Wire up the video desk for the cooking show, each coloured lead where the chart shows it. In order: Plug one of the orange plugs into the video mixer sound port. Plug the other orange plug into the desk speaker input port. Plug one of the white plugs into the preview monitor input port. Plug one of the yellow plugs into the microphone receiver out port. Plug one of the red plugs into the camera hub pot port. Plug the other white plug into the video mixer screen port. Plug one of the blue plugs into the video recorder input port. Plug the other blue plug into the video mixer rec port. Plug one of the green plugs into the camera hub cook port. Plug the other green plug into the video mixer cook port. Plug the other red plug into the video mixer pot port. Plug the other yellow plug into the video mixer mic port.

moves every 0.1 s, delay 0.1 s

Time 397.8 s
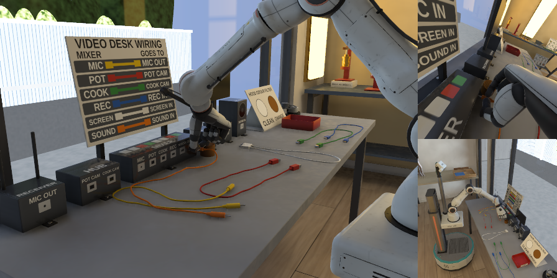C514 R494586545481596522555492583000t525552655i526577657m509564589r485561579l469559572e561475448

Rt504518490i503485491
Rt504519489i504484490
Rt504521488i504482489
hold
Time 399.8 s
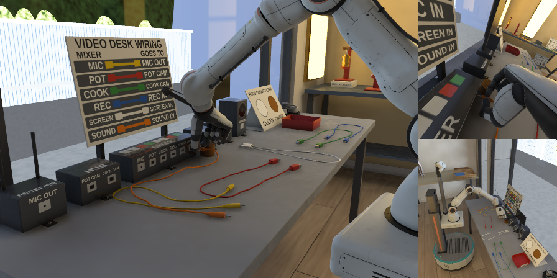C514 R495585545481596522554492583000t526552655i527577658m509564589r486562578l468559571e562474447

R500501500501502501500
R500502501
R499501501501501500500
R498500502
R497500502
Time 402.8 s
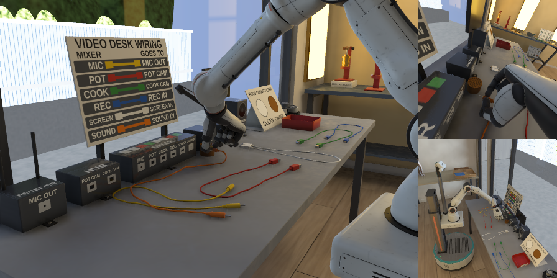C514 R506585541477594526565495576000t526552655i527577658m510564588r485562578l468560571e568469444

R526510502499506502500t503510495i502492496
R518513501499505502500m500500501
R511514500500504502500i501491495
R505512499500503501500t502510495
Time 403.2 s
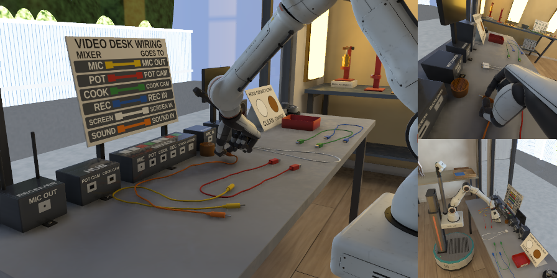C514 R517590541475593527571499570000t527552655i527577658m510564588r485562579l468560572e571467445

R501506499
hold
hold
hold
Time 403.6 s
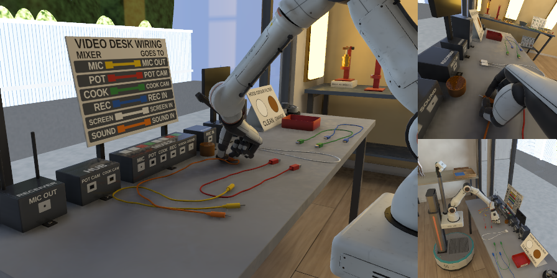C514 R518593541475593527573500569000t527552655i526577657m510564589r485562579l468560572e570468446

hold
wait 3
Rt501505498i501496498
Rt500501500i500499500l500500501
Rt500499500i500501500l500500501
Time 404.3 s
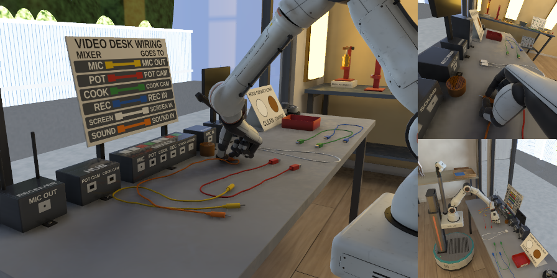C514 R518593541475593527573500569000t526552655i526577658m510564589r485562579l468560572e570468446

Rt500498500i500502500l501500500
R500500499t500497500i500503500l501500500
Rt500497500i499503500
Rt499492500i498510499m500498506r500498505l500499502
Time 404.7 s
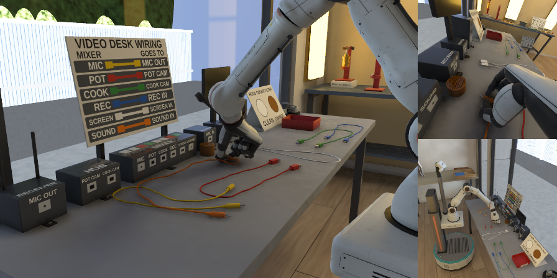C514 R518593541475593527573500569002t526549655i526580658m510564589r485562578l468560572e570469446

Rt499494500i499508499m500497510l501497507
Rt499498499m500497511r501497510l502497509
Rt499501500m499500509r500499505l501499504
Rm499501506l501500502
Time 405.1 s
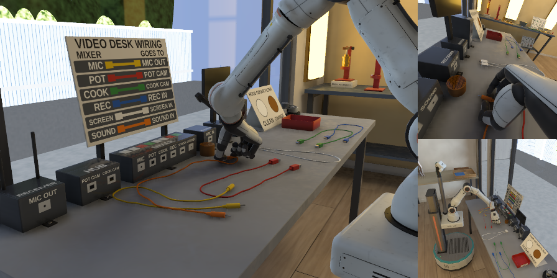C514 R518593541475593527573500569010t525544655i525589657m509561600r486558587l469557580e570469446

Rt499501500m500500503r500500503l500500502
Ri500499500m500500502
R501499500m500500502r500500503l501500502
Rr500500503l501500502
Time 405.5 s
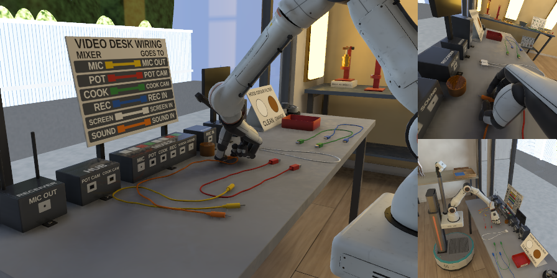C514 R518593541475593527573500569009t524545655i525589657m509561604r486558590l469557582e570469446

hold
R503501499500497501500r500499502l500499501
R505503498500495501500l501499501
Rr500499501
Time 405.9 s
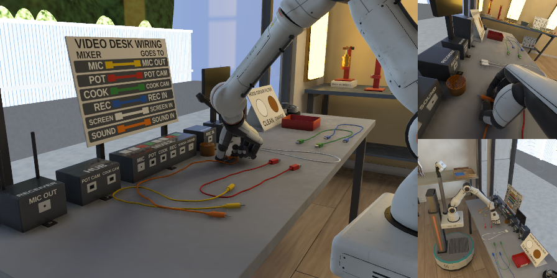C514 R518594541473593527571500571008t524545655i525588657m509561605r486558593l469556584e570468446

hold
hold
R501501499
R501502499
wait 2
Rt500504500i500495500
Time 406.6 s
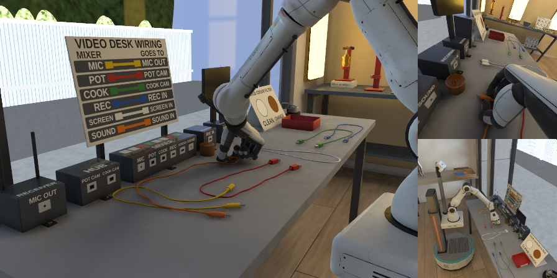C514 R519594541473593526570500572008t524546654i525588656m509561605r486557594l470556584e571468446

hold
hold
Rt500503500i501495500
hold
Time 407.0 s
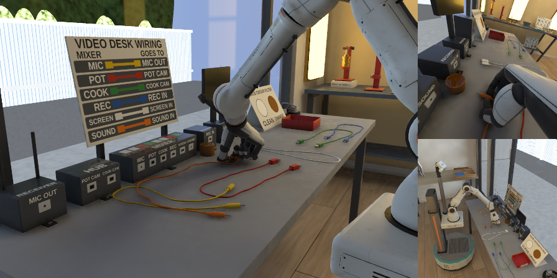C514 R519594541473593526570500572003t525549654i525584656m509561605r486557594l470556584e571468446

Ri500496500
Rt499502499i500497499
Rt501510496i502490495m500500496r500501497l500500497
Rt501517492i503483491m500499495r500500496l501500496
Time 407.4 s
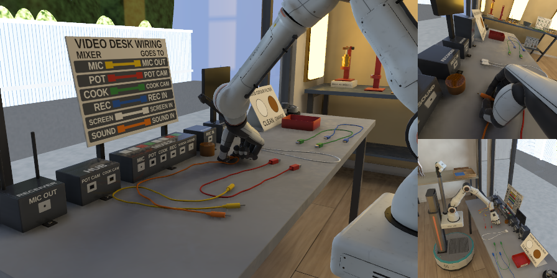C514 R519594541473593526570500572000t525550654i526580656m509561605r486557594l470556584e571468445

Rt502519491i504482490r500500496
Rm500500495r500500496l501501496
Rm500500495r500500496
Rr500501496l501501497
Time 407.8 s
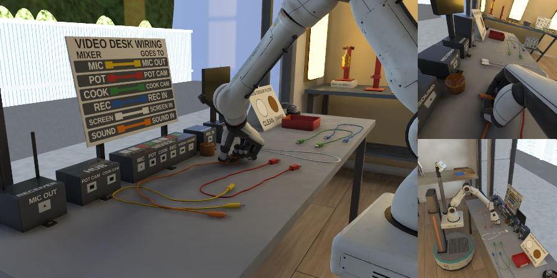C514 R519594541473593526570500572000t524552653i526578655m509561599r486557588l470556579e571468446

Rm500500496r500501496l500501497
Rm500500496r500501496l500501497
R501495500
R500487499m500501497r499501497l500501497
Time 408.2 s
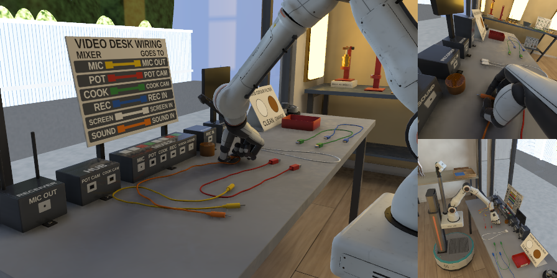C514 R519594541473593526570500572000t524552653i526579656m509561593r486558583l470558575e571468446

R496477497501497501500t502516493i503484491m500501497r499501497
R491470494502493502500t502511496i502488494m500501497r500501497l500501497
R485473492502490502500t502507498i502492496m500501497r500502497l500501498
R479483492502490502500t502509497i502490495m500502498
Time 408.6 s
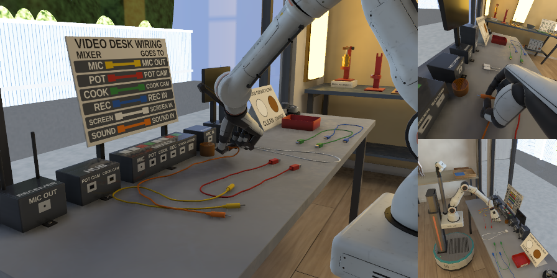C514 R516584539469592526565500576000t523552653i526579656m509562590r486559580l469559572e575464441

R478494494501493502500t502508497i502491495r499502499
R482501498t502507497m500501500l500500501
R489503501t502509496i502490494
R495501501500500501500t502507497i501492495r500501500
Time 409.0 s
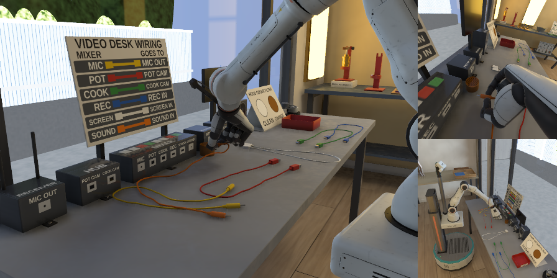C514 R507582537466591525558500581000t524552653i526579656m509564588r485561579l468560572e575463439

Ri501492496
hold
hold
R502500499
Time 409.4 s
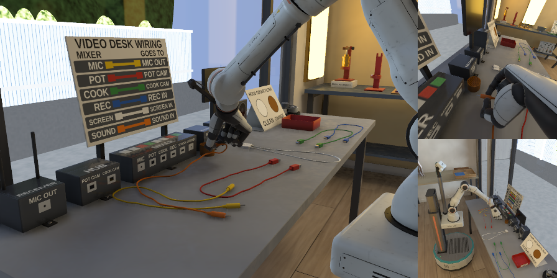C514 R506583537465591525558500581000t524552653i526579656m509564588r486561579l468560572e574464440

R508500497500504500500
R516501496500509500500
R522502494499513499500t502509497i502491495m500500501
R526503493499515499500t502511496i502489494
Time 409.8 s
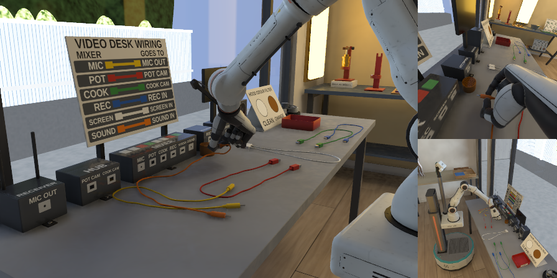C514 R511583536468591527565500576000t524552653i526579656m509564588r486561579l468560572e574464439

R528503492499516498500t502512495i502487493
R528503492498517498500t503514494i503485492
R528503493498517498500t503516493i503483490
R527503495498517498500t503518492i504482489
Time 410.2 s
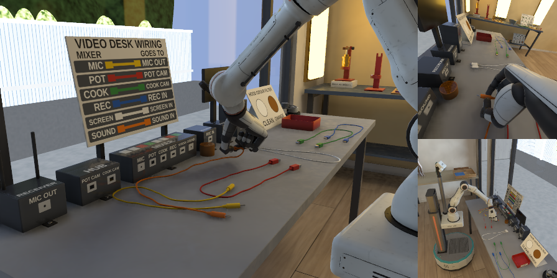C514 R522585533476591533581501558000t524552653i527579656m509564589r486561579l468560572e574463439

R522504499498517499500
R515506504499517499500t505518492i496482489
R504509514499517499500t507518492
R494511523499517499500
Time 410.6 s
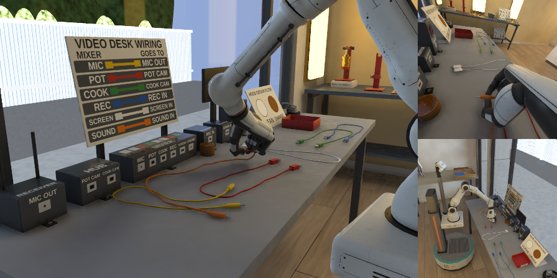C514 R531587534485592536593501536000t522553653i526579657m509564589r486561579l468560572e572465442

R490512525499515499500
R491512523500512499500
R494510518501508500500
R496507511501504501500
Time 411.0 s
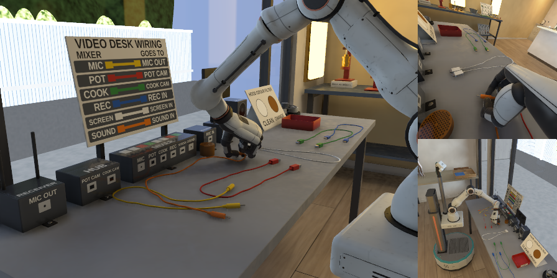C514 R527592544495593537599500516000t524553653i526579657m509564589r486561579l468560572e562477452

R498503505
hold
R501499500t504517492i504482489
Rt504512495i503486492m500501499l501500499
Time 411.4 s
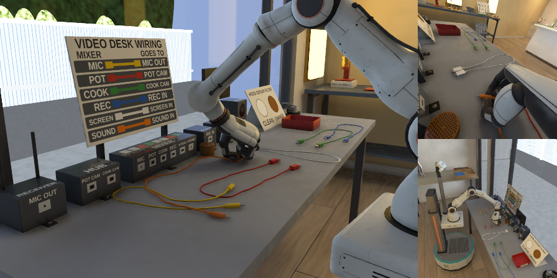C514 R526594546495592538599500513000t524553653i526579657m509564589r486561579l468560572e560481455

R501499500500500500500t503508497i502491495r500501499l500500499
Rt501503499i501497498m500500499r500500499l500501500
Rt499500500i499500500m500499501r500499500l500500501
Rt500499500i500501500r500500501
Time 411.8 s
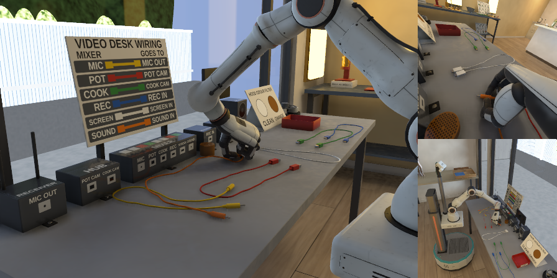C514 R526594547495592538599500513000t524552654i526580657m509565588r486562578l468560571e560481455

Rt500498500
Rt501498499i500501499
Rt501494500i499506499m500499502r500499502l501499502
Rt501492501i499509499m500499508l501498505
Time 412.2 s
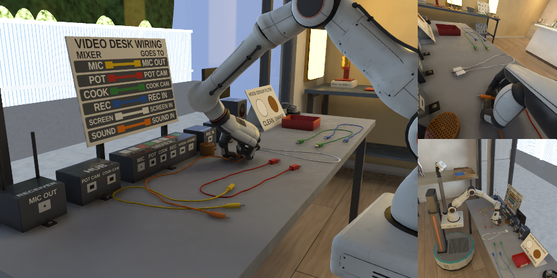C514 R526594547495592538599500513002t524549654i526582657m509564589r486561579l468560572e560481455

Rt500495501i499506500m500499508r500496506l501497507
Rt500500501m500500509r500497510l501499504
Rt500502500i500499500m499500508l502497505
Rm500500503r500500506l501498504
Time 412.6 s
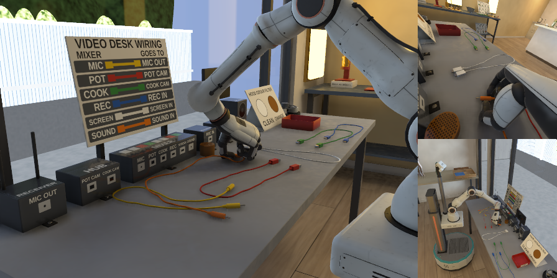C514 R526594547495592538599500513011t524543655i525589657m509562598r486557586l469557579e560481455

Rm500500503r500500503l501498504
Rm500500503r500500503
Rl500501502
hold
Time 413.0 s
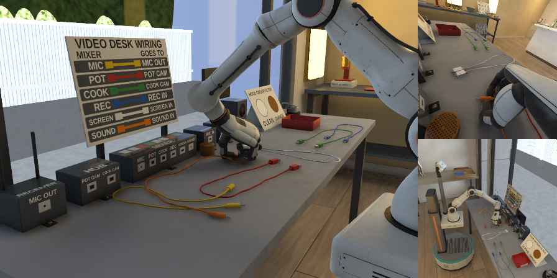C514 R526594547495592538599500513009t524545654i525588657m509562604r486557593l470555583e560481455

R501499500500496500500
R501498499500491500500
R502498499500488500500
R502498499500486500500
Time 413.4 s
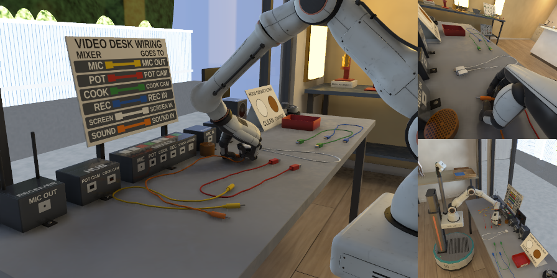C514 R526593547491593537598500522009t524545654i525588657m509562605r486557594l469556584e562479454

R502498499500486500500
R503498499500486500500
R503499499500490500500
R501499499500496500500
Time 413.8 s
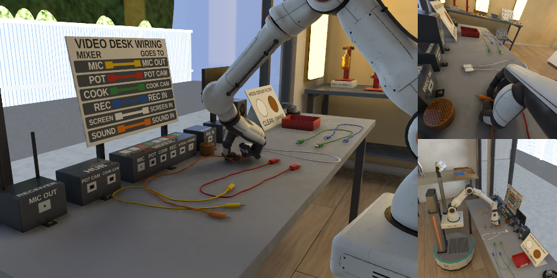C514 R527593546485593534591500542009t524545654i525588657m509562605r486557594l469556584e566474451

hold
hold
hold
Rt500504500i500495500
hold
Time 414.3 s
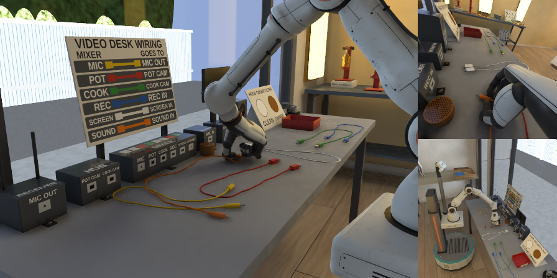C514 R527593546484593534590500543009t524545654i525588657m509562605r486557594l469556584e567473450

Rt500504500i500495500
Rt500503500i501494500
Ri501494500
Rt500503500i501494499
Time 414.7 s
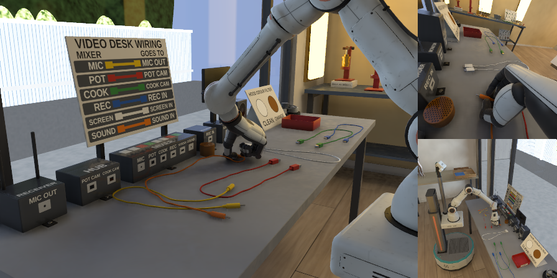C514 R527593546484593534590500543002t524550655i525583657m509562605r486557594l469556584e567473450

Rt500499500i500499499
Rt500501499i500498498m500500499r500500499l501500499
Rt501504498i501496498m500500496r500500496l501500496
Rt501505498i501495498m500500495
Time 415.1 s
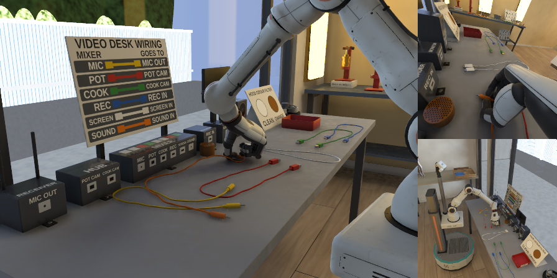C514 R527593546484593534590500543000t524550655i526579657m509562605r486557594l470556584e567473450

Rt501505498i501495498m500500495r500500496l501501496
Rt501506498m500500496r500500496l501501496
Rm500500496r500500496
Ri501495498m500500496r500501496l500501497
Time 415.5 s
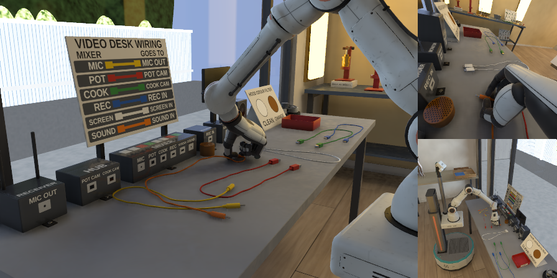C514 R527593546484593534590500543000t524551654i527578656m509562599r486557589l470557579e567473450

Rm500500496r499501496l500501497
R501500500i501494498m500500496r499501496l500501497
R501501500t501506497m500500496r499501496l500501497
R501502500m500501496r500501497
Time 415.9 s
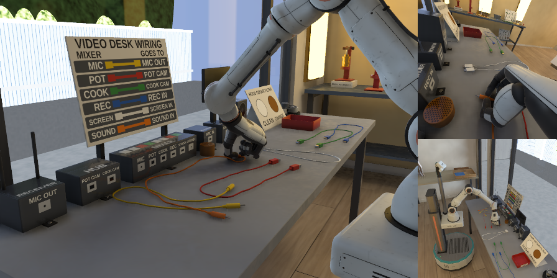C514 R527593546484593534590500543000t524552654i527578657m509562594r486558584l470558575e567473451

R501503500r500502498l500501498
hold
hold
Rt501508497i501493496r499501499
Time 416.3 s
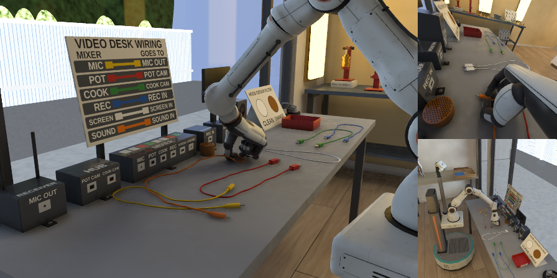C514 R527594546484593534590500543000t525552654i527578657m509563590r486560580l469559572e567473451

Rt502514494i502487493m500500501r500501501l501499501
Rt503519491i503482489r500501500
R501501499t503520490i503482489
Ri503482489m500501499r499501499l500501500
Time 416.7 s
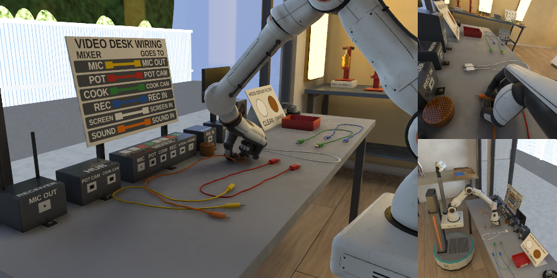C514 R527594546484593534590500543000t525552654i527577656m509563591r486561581l469558573e567473451

Rl500501499
Rr500501499
R501499499
R499490499
R497479498500498500500
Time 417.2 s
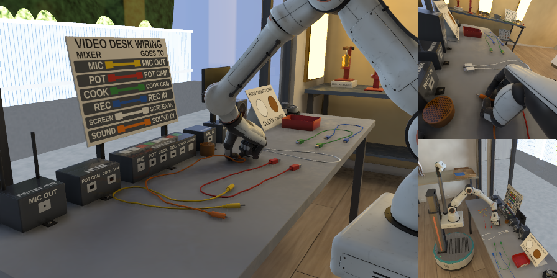C514 R527594546484593534590500543000t525552654i527577656m509564590r486561580l469559572e567473451

R492474495501492501500
R489477492501487501500
R486483490502484501500
R484489489502483501500
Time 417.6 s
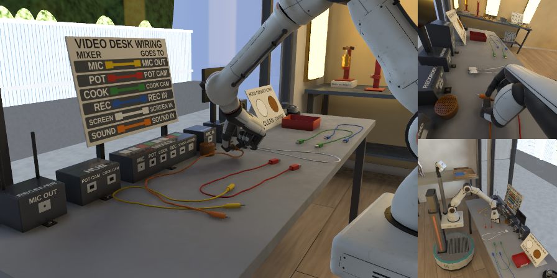C514 R523585544480592533585500553000t525552654i527577656m509564590r486561580l469559572e571468446

R483492489501482502500
R483493489501482502500
R482495489501484502500
R480497490501486502500
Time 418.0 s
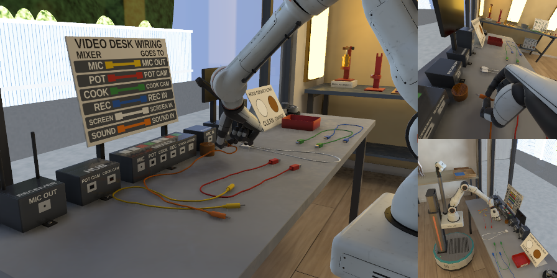C514 R515581540471591528568499573000t525552654i527577656m509564590r486561580l469559572e575463440

R482502495500492501500
R485505500
R490504501500500501500
R497501500
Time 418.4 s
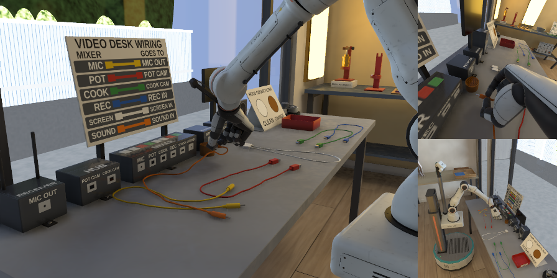C514 R507582537467591524558500581000t525552654i527577656m509564590r486561580l469559572e574464440

hold
hold
hold
hold
R494501502501501497500
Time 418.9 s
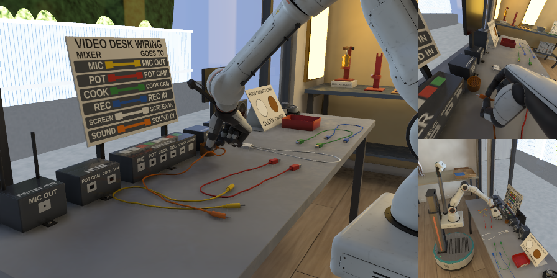C514 R506583537466591524558500581000t525552654i527577656m509564589r486561580l469559572e574464440

R487503505502502493500
R481505507503502490500
R480505508504503489500
R484504507503502492500
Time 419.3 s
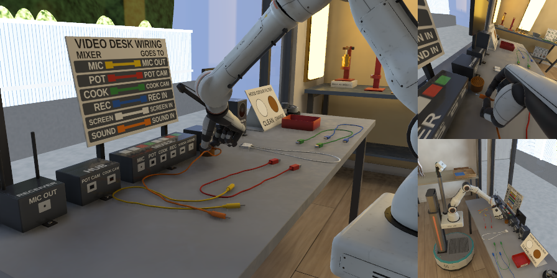C514 R501584539475593527560493580000t525552654i527577656m509564589r486561580l469559572e567469443

R488502506501501496500
hold
R499499501501500500500
hold
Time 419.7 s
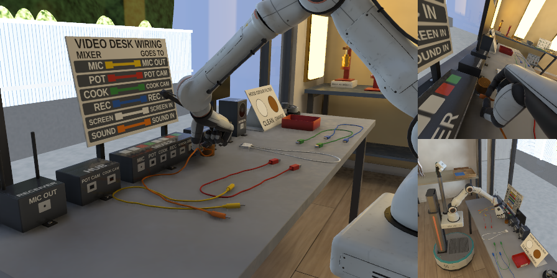C514 R496585542483594530561486578000t525552654i527577656m509564589r486561580l469559572e560475445

hold
R499499501500499500500
R497499502
R496500503
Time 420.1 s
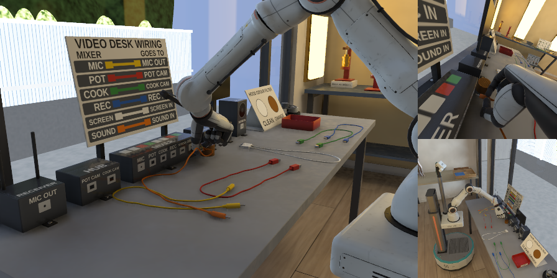C514 R496585542483594530560486579000t525552654i527577656m509564589r486561580l469559572e560475445

R497500502
R498499501
R498498501
R497499502
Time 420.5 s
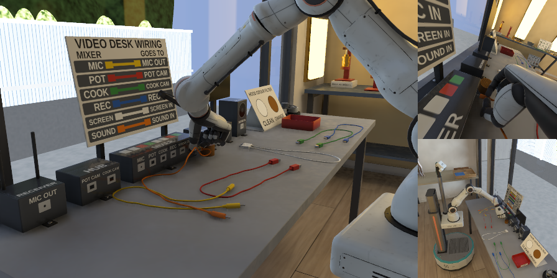C514 R494585543483594530560486579000t524553654i526577656m509564589r486561580l469559572e559476446

R496499502
hold
hold
Ri503482490r499500499
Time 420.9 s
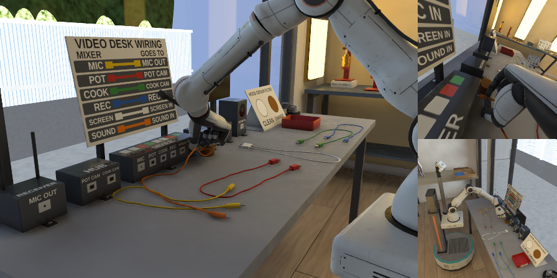C514 R494585544483594530560485579000t523553654i526577656m509564589r486561580l469559572e559476446

hold
R497499501
R501499498
R504498496
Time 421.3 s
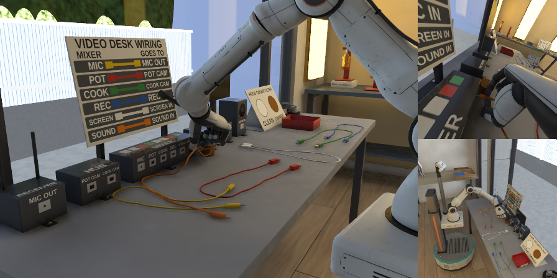C514 R495586544483594530560485579000t523553654i529577657m509564589r485561580l469559572e559476446

R505499496t505520489i501482489
hold
hold
hold
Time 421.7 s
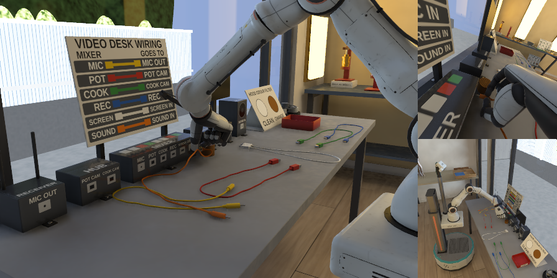C514 R495585543483594530560485579000t524553654i527577657m509564589r485561579l469559572e560475445

hold
R501499500
hold
R502499500
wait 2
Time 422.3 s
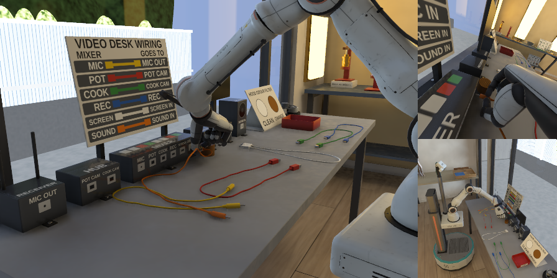C514 R496585543483594530560486579000t525553654i527577657m509564589r485561579l469559572e560475445

hold
R500498499500493500500
R500498497500486500500
R501498496500483500500
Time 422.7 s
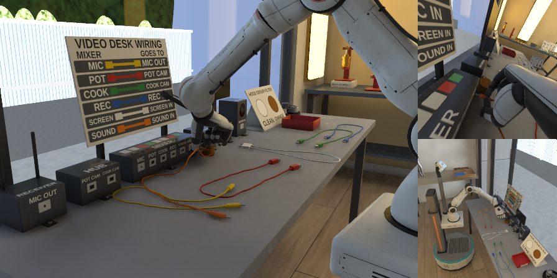C514 R495585542481594529554485583000t525553654i527577657m509564589r485561579l469559572e561474445

R501499496500483501500
R501499496500483501500
R501499495499484501500
R501499497499490501500
